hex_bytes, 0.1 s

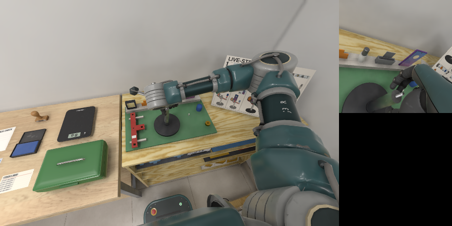R -15 480 379, 0 100 1, 38 -1 92, 33, tips 13 23 125, 24 71 126, 6 70 125, -10 42 59, -22 41 53. Base. Head -13 53. Camera 633, 0 80 60, 100 0 0

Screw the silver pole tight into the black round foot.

800800800800800800A4F8008008008008008008008008008017FA819800800800800800800800800
